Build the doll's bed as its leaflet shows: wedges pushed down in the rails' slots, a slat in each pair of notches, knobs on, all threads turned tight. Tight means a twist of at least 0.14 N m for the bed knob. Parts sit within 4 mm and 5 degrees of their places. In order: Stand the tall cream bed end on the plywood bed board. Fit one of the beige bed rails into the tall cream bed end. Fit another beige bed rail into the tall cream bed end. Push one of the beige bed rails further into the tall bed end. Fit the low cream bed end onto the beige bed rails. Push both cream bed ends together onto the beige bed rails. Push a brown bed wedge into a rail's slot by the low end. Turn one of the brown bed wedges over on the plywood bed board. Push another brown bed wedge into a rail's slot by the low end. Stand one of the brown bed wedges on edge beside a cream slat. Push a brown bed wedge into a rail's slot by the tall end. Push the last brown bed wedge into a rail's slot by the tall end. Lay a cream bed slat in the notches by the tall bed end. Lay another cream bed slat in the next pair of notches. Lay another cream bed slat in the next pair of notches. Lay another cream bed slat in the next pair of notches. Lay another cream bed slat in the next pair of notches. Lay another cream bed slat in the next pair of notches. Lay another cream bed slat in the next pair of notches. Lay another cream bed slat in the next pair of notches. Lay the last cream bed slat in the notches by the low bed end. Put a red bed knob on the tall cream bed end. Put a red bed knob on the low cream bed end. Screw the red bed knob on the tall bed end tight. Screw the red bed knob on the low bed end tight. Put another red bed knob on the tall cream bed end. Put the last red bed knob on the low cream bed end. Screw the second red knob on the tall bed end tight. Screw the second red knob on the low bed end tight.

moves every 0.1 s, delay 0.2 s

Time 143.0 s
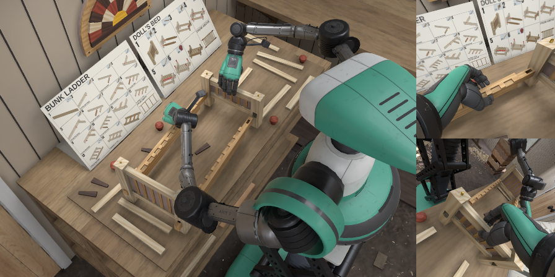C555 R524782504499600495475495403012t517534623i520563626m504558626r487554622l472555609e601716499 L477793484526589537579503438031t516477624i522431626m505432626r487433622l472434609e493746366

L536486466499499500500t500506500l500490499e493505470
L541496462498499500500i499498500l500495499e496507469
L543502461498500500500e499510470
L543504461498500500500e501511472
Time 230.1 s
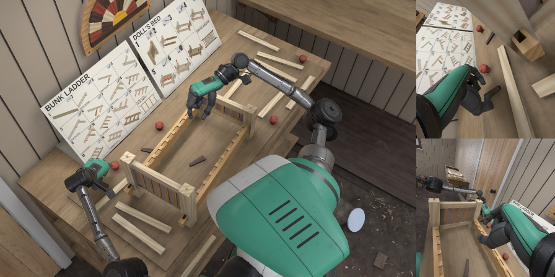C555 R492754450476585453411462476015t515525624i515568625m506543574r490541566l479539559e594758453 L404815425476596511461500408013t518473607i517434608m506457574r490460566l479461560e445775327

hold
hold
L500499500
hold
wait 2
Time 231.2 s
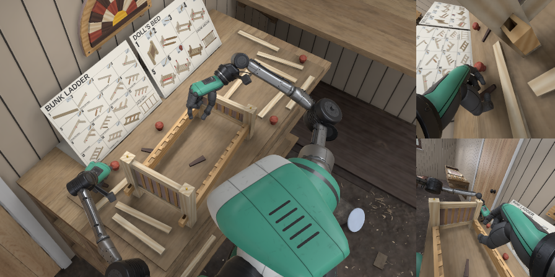C555 R492754450476585453411462476015t515525624i515568625m506543574r490541566l479539559e594759453 L404819426476596511460501408013t518473607i517434608m506457574r490460566l479461560e446776328

L500505500
L500504500
L500504500
L500504500
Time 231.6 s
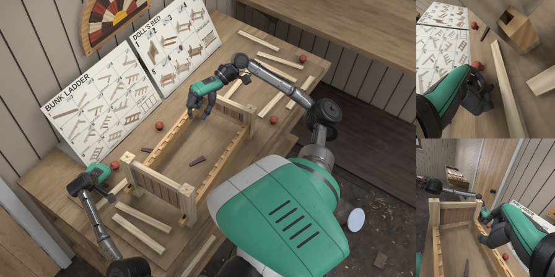C555 R492754450476585453411462476015t515525624i515568625m506543574r490541566l479539559e594759453 L404821426477597511459501409013t518473607i517434608m506457574r490460566l479461560e447776329

L500503500
L500502500
L500503500
L500500500
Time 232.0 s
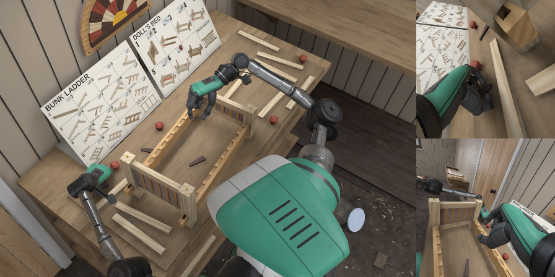C555 R492754450476585453411462476015t515525624i515568625m506543574r490541566l479539559e594758453 L404823426477597512459501409013t518473607i517434608m506457574r490460566l479461560e447777329

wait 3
Li500499501
hold
Lt500496500i500503500
Lt500495500i500505500
hold
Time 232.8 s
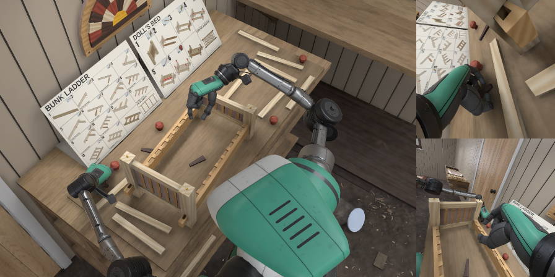C555 R492754450476585453411462476015t515525624i515568625m506543574r490541566l479539559e594759453 L404823426477597512459501409013t518473606i518434608m506457574r490460566l479461560e447777329

Lt500497500i501505500
Li501505500
Lt500498500
Lt500501499i499500500
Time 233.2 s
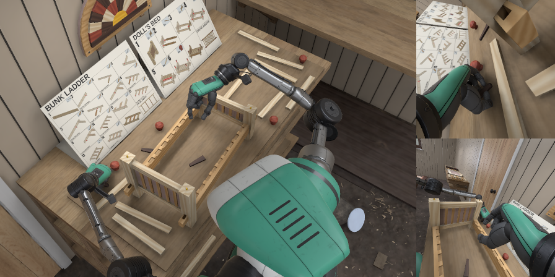C555 R492754450476585453411462476015t515525624i515568625m506543574r490541566l479539559e594759453 L404823426477597511459501409005t518468607i518439608m506457574r490460566l479461560e447777329

Lt500500498i500501499m500500499r500500499l500500499
Lt500498498i500502498m500500497r500500497l500500497
hold
L500501500t501497499i501503499m500500497r500500497
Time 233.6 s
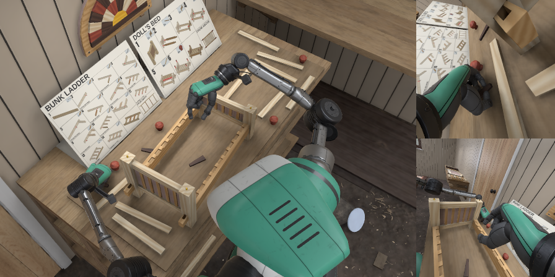C555 R492754450476585453411462476015t515525624i515568625m506543574r490541566l479539559e594759453 L404823426477597511459501409005t517468606i518441607m506457574r490460566l479461560e447777329

Lt500499500i500502500m500500497r500500497l501499497
Lm500500497
Lm500500497r499499498l500499498
hold
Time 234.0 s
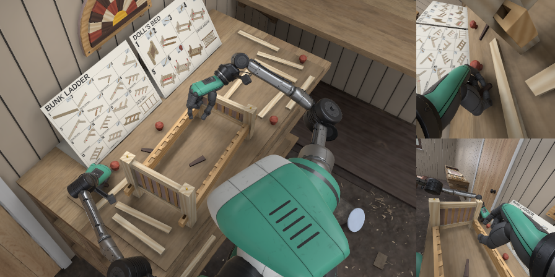C555 R492754450476585453411462476015t515525624i515568625m506543574r490541566l479539559e594758453 L404823426477597512459501409003t518467606i519441607m507456570r491460562l479461556e447777329

L500502499i500503499
Lt500499499m500500499r500499499
Lt500497499i501504499m500499498r500499498l500499499
hold
R499499501499501500500 L501498500i501505499m500499498r500499498l500499498
R498497506493505499500 L501486500500501502500
R497495511487509498500 L502469501500504504500t500498499i500504499
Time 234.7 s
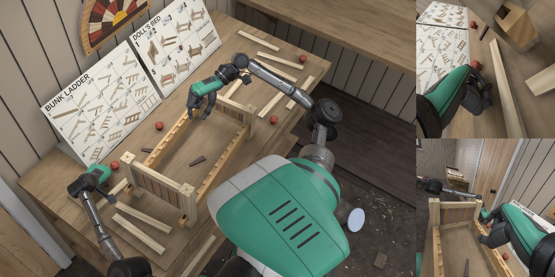C555 R492754450476585453411462476015t515525624i515568625m506543574r490541566l479539559e594758453 L404823426477597512459501409004t518467606i518441607m507456566r490459559l478459554e447777329

R496494515482513497500 L504455501501510509500i500502499m500501501r500500501l501500501
R496493518478516497500 L507448502501515513500m500501502l501501502
R496493519477517497500 L509446502501518516500r500501502
R495492519477517497500 L509445503501519517500t500499499i501503498m500500502
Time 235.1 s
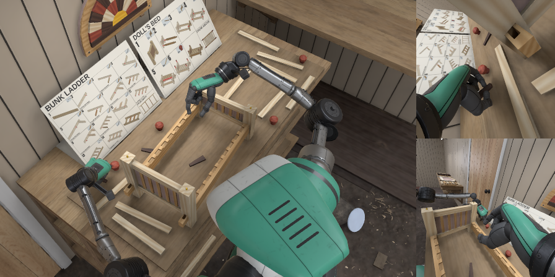C555 R490752454472577443408462494015t515525624i515568625m506543574r490541566l479539559e595758453 L405811426471595514453498412004t518467607i518442608m507455565r490458558l478459552e445774328

R495493518477517497500 L509446503501519518500
R495495517477517496500 L509446502501520518500
R496498516477517496500 L509447502501520518500e495474502
R496500515477517497500 L510447503501520518500
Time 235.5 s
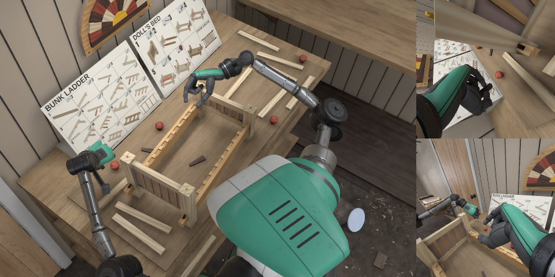C555 R487748461459556428409471529015t515525624i515568625m506543574r490541566l479539559e599757452 L408788428453584526433485428003t518467607i519441608m507456568r490459560l479460554e442766327

R497504514477517497500 L514450505501521518500
R497508512477517497500 L519456508501521519500
R498512511477517496500 L525464513501521520500
R498516509477517496500 L531472516501522520500
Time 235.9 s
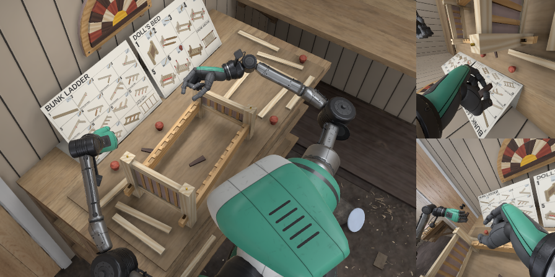C555 R485747468443532424419492558015t515525624i515568625m506543574r490541566l479539559e604752450 L412765430442569543421465450003t518467607i519441608m507456568r490459560l479460554e441756328

R497517506479516497500 L537481520501522519500
R494517502481514497500 L542490523501521519500
R485514494485510497500 L544497526502521519500
R478509487491507498500 L545503526502520518500
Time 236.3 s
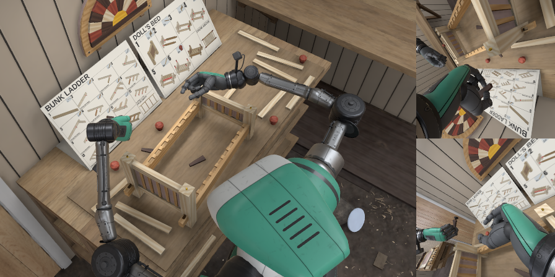C555 R483752472426512433436519574015t515525624i515568625m506543574r490541566l479539559e609745447 L425752437442551563423441476003t518467607i519441608m507456568r490459560l479460554e443751332

R478505486496503500500 L543508525501519517500
R482501488 L539512523501519516500t500498499e509500512
R490499493500501500500 L533515519501517515500i500504498m500500499
L527516515501514513500t500497499m500500498r500499499l500499499
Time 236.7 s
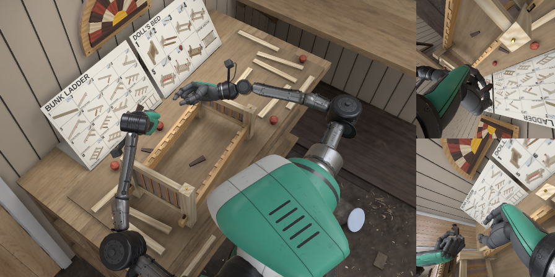C555 R475757468420504440444532577015t515525624i515568625m506543574r490541566l479539559e607750448 L445752449451535580437422495003t518467607i519441608m507456568r490459560l479460554e447751339

L520517511501511510500r500499498
L514515507501508507500t500498499i501503498
L507508503500505504500t500499499m500500501r499500500
L502502501r500500501l500501501
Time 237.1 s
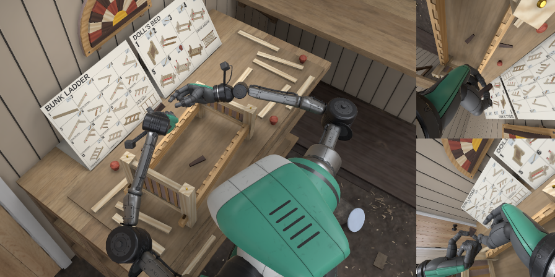C555 R472756467419504441445532577015t515525624i515568625m506543574r490541566l479539559e605753449 L457758457464525590454411506003t518467607i518442608m507456566r490458559l478459554e450752342

hold
Lm500500501r500500501
hold
hold
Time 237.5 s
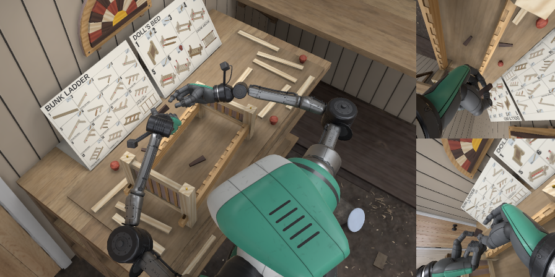C555 R472757467419504441445532577015t515525624i515568625m506543574r490541566l479539559e605753449 L459760458467524591458410508003t518467607i519442608m507456567r490458559l478460554e450753342

R498500498t500503500i500497500
R495501496t500504500i500495500
R490502492500500499500t500504500
R487502490501501499500t499504500i500495500
R488501491t499503500i500495500
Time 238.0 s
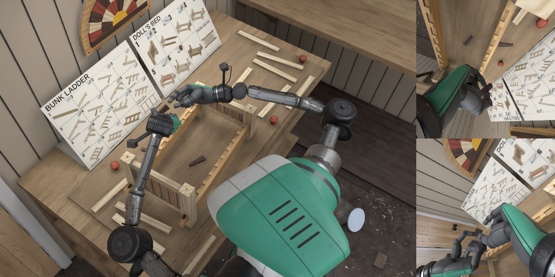C555 R471757466419504441445532577012t516527624i515566625m506543574r490541566l479539559e605754449 L459760458467524591458410508003t518467607i519442608m507456568r490458560l478460554e450753342

R492500494t499503500i500495500
Rt500503500i500495500
Rt500504500i500495500
Rt500504500i500495500
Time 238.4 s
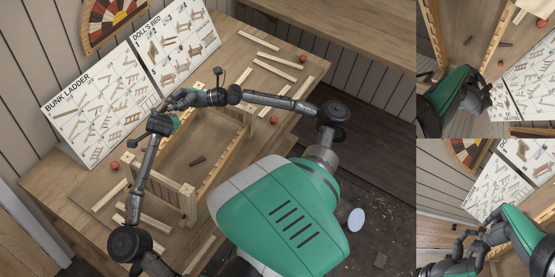C555 R467758462419505442446532578005t515531624i516560626m506543574r490541566l479539559e601758451 L459760458467524591458410508003t518467607i519442608m507456568r490458560l478460554e450753342

Rt500504500i501494500
Rt500502500i500497500
Rt501503499i501495498r500500499
Rt501508497i502491496m500500497r500500497l500500498
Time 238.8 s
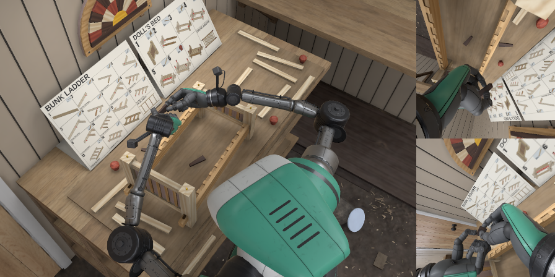C555 R467758462419505442446532578000t515535624i516556626m506543574r490541566l479539559e601759451 L459760458467524591458410508003t518467607i519442608m507456568r490458560l478460554e450753342

Rt501512496i502490495l501500497
Rt501514495i501492496m500500497r500500497
Rm500500497r500500497l501501497
Rt502511497m500500497r500500497
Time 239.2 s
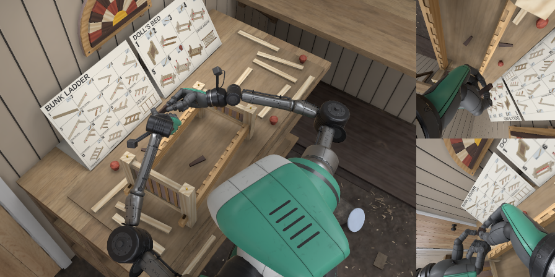C555 R467758462419505442446532578000t515534624i517552626m506544572r490541564l479539558e601759451 L459760458467524591458410508003t518467607i519442608m507456568r490458560l478460554e450753342

Ri502489496m500500497r500500497l500500498
Rm500500497r500500497l500500498 Li500502499
Li500501500
Rt501509497m500500497r500501497l500501498 Lt500501500i500499500
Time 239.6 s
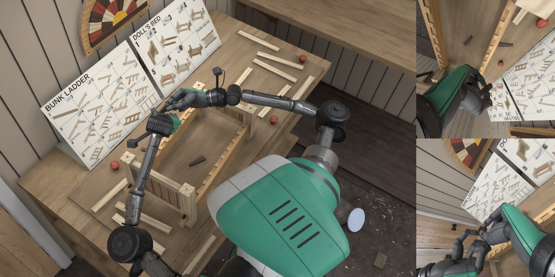C555 R467758462419505442446532578000t515536624i516554626m506544568r490540561l479540555e601759451 L459760458467524591458410508003t518467607i519442608m507456568r490458560l478460554e450753342

L500499499t500502500i500499500
Rm500500497l500501498 L501499496t500503500i500498500
L505497486t500503500i500497500
R500498501501500500500m500501498r500501499l500501499 L508494477t499506501i499493500m500500502r500500502l500500502
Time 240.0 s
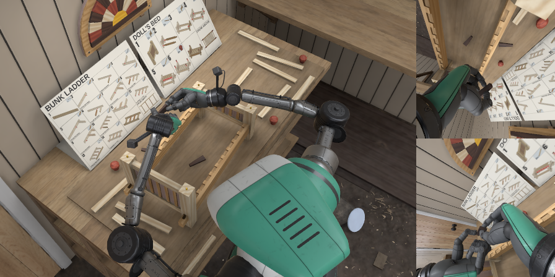C555 R467758462419505442446532578000t515536624i516554626m507544565r490541558l478541552e601759451 L459760458467524591458410508005t518468606i519440608m507456568r490458560l478460554e450753342

R500490509505500499500 L509493475t499505500i499493500m500500504l501501502
R501481520510499498500 L508494479m500500505l501501504
R504476532515498497500r499501499e488503505 L504497488i499497500m500500504r500500502
R508474539518498497500 L501499497r500500502
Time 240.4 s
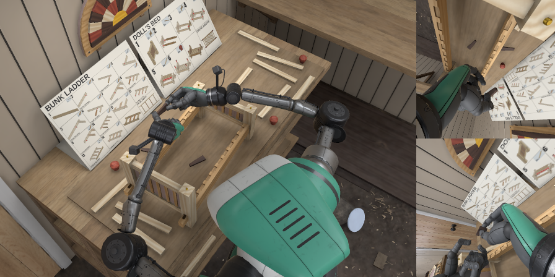C555 R467756464419508442446530579000t515536624i516554626m507545563r490542556l478542551e600759451 L462758450467524591458410508013t517474607i518434608m507456569r490458561l478460556e446754337

R516479542519498497500 Lm500500502r500500502l500500502
R523488542520498497500 Lr500500502
R529496540520497497500
R532501538519497497500 Lr500501501
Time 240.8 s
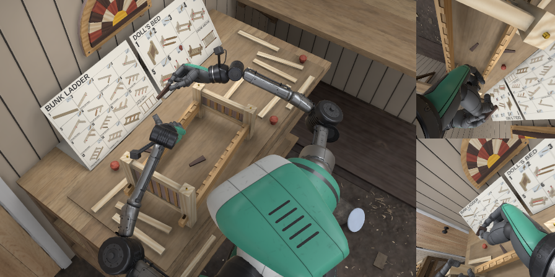C555 R470747480421525444445512582000t515536624i516554626m507545563r490543556l478542551e595760453 L463758447467524591458410508016t517475606i517431608m507456574r490458564l479461559e445755336

R533504537518497496500 Lr500501501
R533505537518497496500
R533505537518496496500 Lr500501501
R533506536518496496500
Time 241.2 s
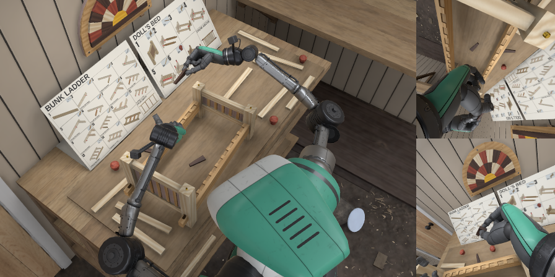C555 R483748497425544450441491580000t515536624i516554626m507545563r490543556l478542551e596760452 L463757447467524591458410508016t517475606i517431608m507456574r490459565l479461560e445755336

R533507535519495496500
R532510532519494496500
R527522518520493495500e503500499
R521535503521493495500e520499493
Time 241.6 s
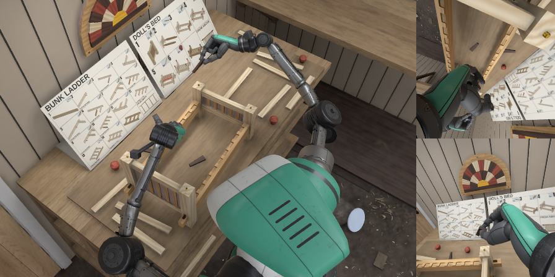C555 R498751514431560460435474572000t515536624i516554626m507545563r490543556l478542551e594761453 L463757447467524591458410508016t517475606i517431608m507456574r490460566l479461560e445755336

R513539491519493496500e527499489
R506537485515493498500e525498489
R499535486511495498500e517500492
R494532490507497498500e508505495
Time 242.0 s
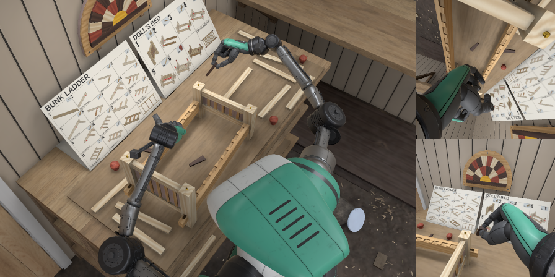C555 R507764518438574473427459555000t515536624i516554626m507545563r490543556l478542551e599761451 L463757447467524591458410508016t517475606i517431608m507456574r490460566l479461560e445754335

R492526495503498499500e500510498
R491521498501499500500e495512500
R494511499
R498503499
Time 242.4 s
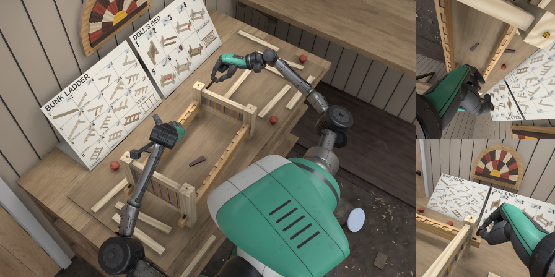C555 R506778513441578478423455546000t515536624i516554626m507545563r490543556l478542551e603763449 L463758447467524591458410508016t517475606i517431608m507456574r490460566l479461560e445755336

hold
Rt503509497
hold
hold
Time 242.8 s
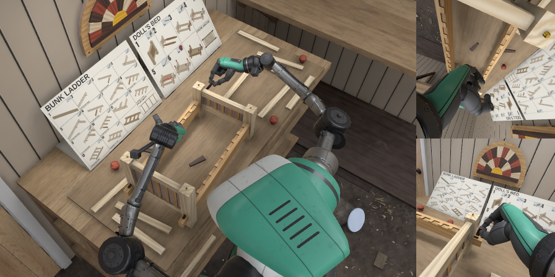C555 R504781513441578478423454545000t515536624i516554626m507545563r490543556l478542551e602765449 L463757447467524591458410508016t517475606i517431608m507456574r490460566l479461560e445755336

R500500500t502512496i502487495
R498502501500500499500
R497504501500499498500t501513496i502486495
R497504501500500498500
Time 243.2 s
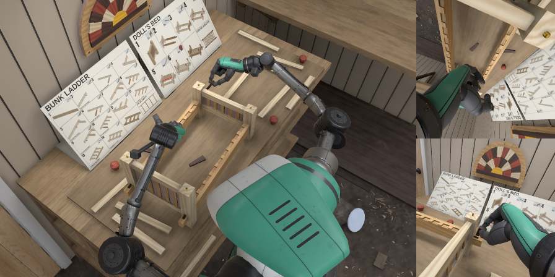C555 R504781513441578478423454545000t516536624i516554626m507545563r490543556l478542551e602765449 L463758447467524591458410508016t517475606i517431608m507456574r490460566l479461560e445755336

R497505500500500498500t502513496
R497504499501501499500
R497504499501501499500
R498503500
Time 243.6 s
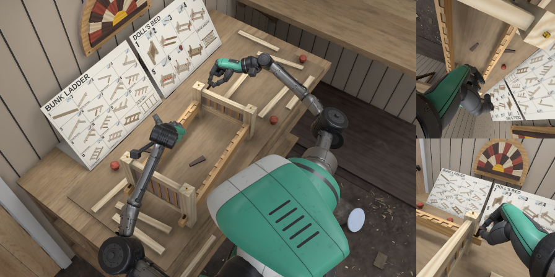C555 R503783514443579478422457545000t515536624i516554626m507545563r490543556l478542551e600766450 L463758447467524591458410508016t517475606i517431608m507456574r490460566l479461560e445755336

R498503501
R499503501
R499502500
R499502500
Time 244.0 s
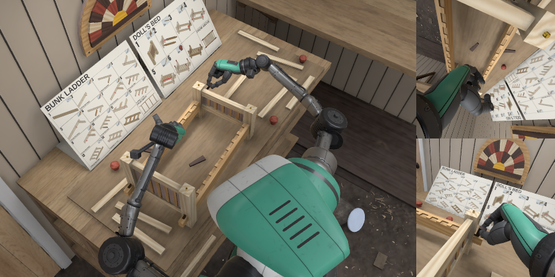C555 R502785514444580479422457545000t515536624i516554626m507545563r490543556l478542551e600766450 L463757447467524591458410508016t517475606i517431608m507456574r490460566l479461560e445755336

R499502500
R499502500
R499503501
R500500500
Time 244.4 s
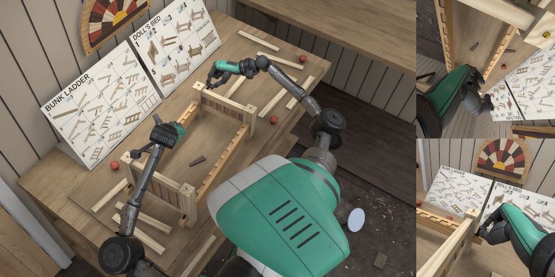C555 R502786514444580479422457545000t515536624i516554626m507545563r490543556l478542551e599767450 L463757447467524591458410508016t517475606i517431608m507456574r490460566l479461560e445755336

hold
hold
hold
hold
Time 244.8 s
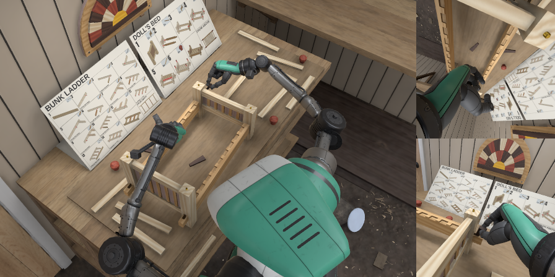C555 R502786514444580479422457545000t516536624i516554626m507545563r490543556l478542551e599767450 L463757447467524591458410508016t517475606i517431608m507456574r490460566l479461560e445755336

hold
R500500498
R501501497
R502501497500500499500
R502500498500500497500
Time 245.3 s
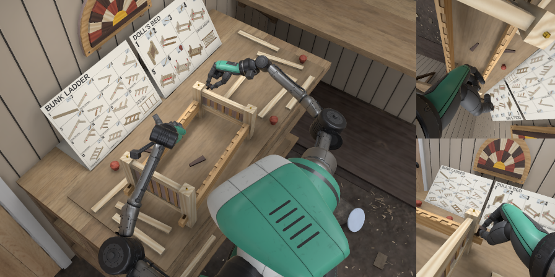C555 R502786513444580479422457545000t515536624i516554626m507545563r490543556l478542551e600767450 L463757447467524591458410508016t517475606i517431608m507456574r490460566l479461560e445755336

R498499500498500493500
R495498501495501489500
R492497503494501487500
R491497503494501485500
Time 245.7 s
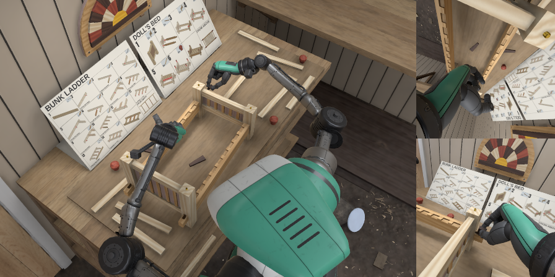C555 R502786513450583477419464546000t515536624i516554626m507545563r490543556l478542551e600766450 L463757447467524591458410508016t517475606i517431608m507456574r490460566l479461560e445755336

R490498504494501484500
R490500504494501485500
R490501503494500487500
R491501502496500488500
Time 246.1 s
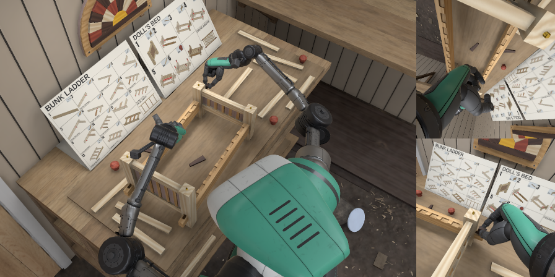C555 R498785514468590470414486550000t515536624i516554626m507545563r490543556l478542551e588765454 L463757447467524591458410508016t517475606i517431608m507456574r490460566l479461560e445755336

R494501502498500493500
hold
hold
hold
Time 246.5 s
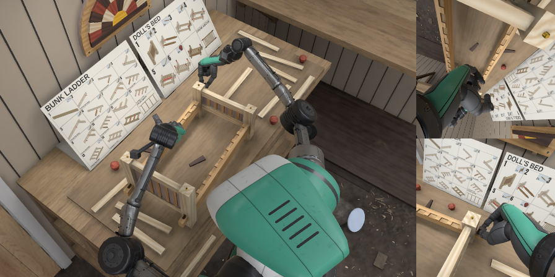C555 R495786515481592465413501550000t515536624i516554626m507545563r490543556l478542551e576763456 L463758447467524591458410508016t517475606i517431608m507456574r490460566l479461560e445755336

hold
hold
R500500499501500499500t502515495i503484493
R499503499t502516495i503483493
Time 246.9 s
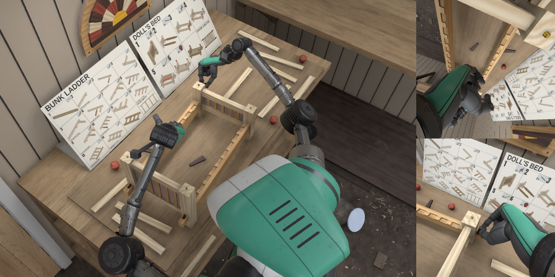C555 R496786515481592465413500550000t515536624i516554626m507545563r490543556l478542551e576763456 L463757447467524591458410508016t517475606i517431608m507456574r490460566l479461560e445755336

R499505499501501498500t502516494
R498505499502501498500
R498504499502500498500
R499505498502500498500
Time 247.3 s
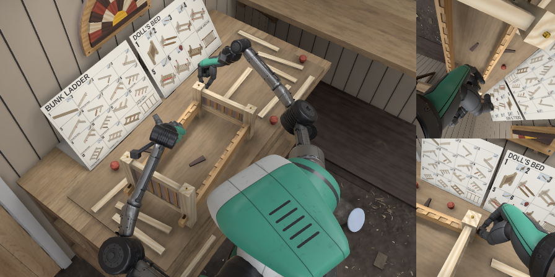C555 R495788515482593467414502551000t515536624i516553626m507545563r490543556l478542551e576764456 L463757447467524591458410508016t517475606i517431608m507456574r490460566l479461560e445755336

R499505498502500499500
R499505498502500499500
R500505499
R500505499
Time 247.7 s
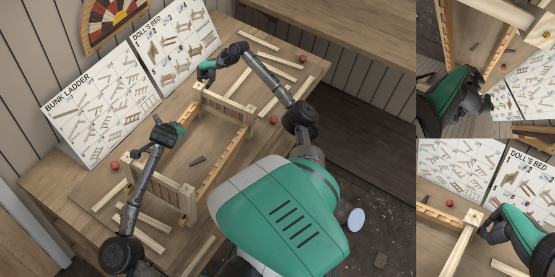C555 R495790514484594470414502551000t515536624i516554626m507545563r490543556l478542551e577764456 L463757447467524591458410508016t517475606i517431608m507456574r490460566l479461560e445755336

R500505499
R500506499
R500506500499500501500
R500506500
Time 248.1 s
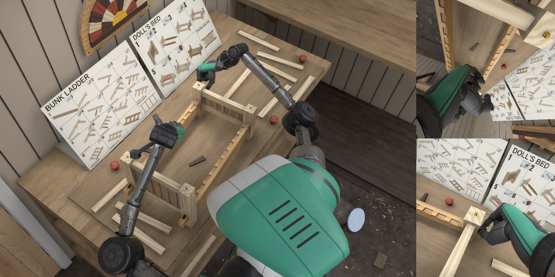C555 R495792514485594471414502551000t515536624i516554626m507545563r490543556l478542551e577765456 L463758447467524591458410508016t517475606i517431608m507456574r490460566l479461560e445755336

R500505500
R501505499
R501506500
R500506500
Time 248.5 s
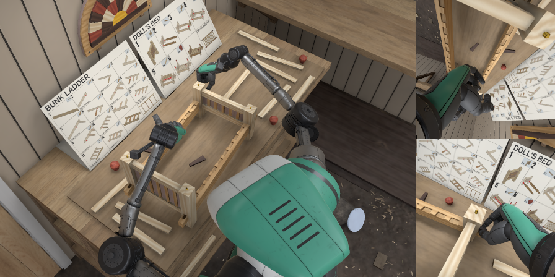C555 R494795514484594470414502551000t515536624i516554626m507545563r490543556l478542551e577766456 L463757447467524591458410508016t517475606i517431608m507456574r490460566l479461560e445755336

R500507500
R501499500
hold
R500500500
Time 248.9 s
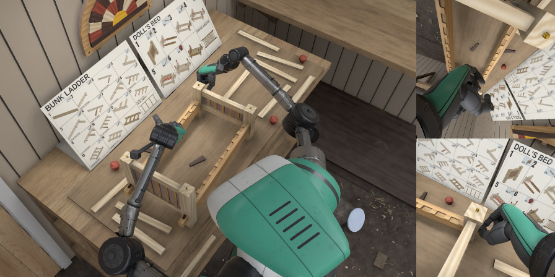C555 R494796514483594470414501551000t516537624i516554626m507545563r490543556l478542551e578767456 L463757447467524591458410508016t517475606i517431608m507456574r490460566l479461560e445754336

hold
hold
hold
R500502500
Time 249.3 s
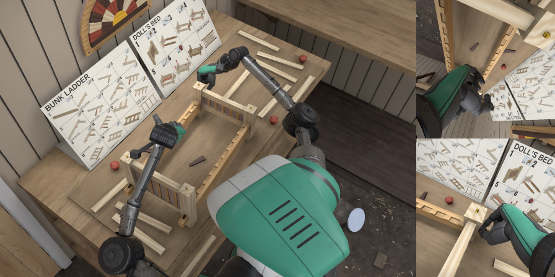C555 R495796514484594470414502551000t516536624i516554626m507545563r490543556l478542551e578767456 L463757447467524591458410508016t517475606i517431608m507456574r490460566l479461560e445755336

R500505500
hold
hold
hold
hold
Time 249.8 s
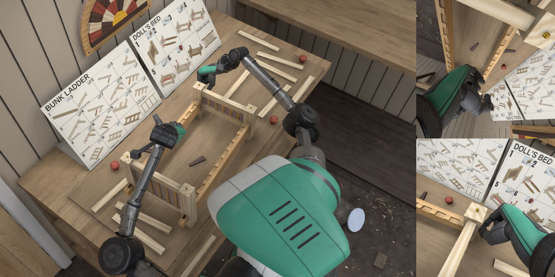C555 R495796514483594470414501551000t516536624i516553626m507545563r490543556l478542551e578767456 L463757447467524591458410508016t517475606i517431608m507456574r490460566l479461560e445754336

hold
Rt500508498i501491497
R500503500t500499500i500499500
R500502500i500501500
R500501500t500499500i500501500
R500499500t500498500i500502500
R501497500t500498500i500503500
Rt500491500i499512499m500499504r500500503l501498502
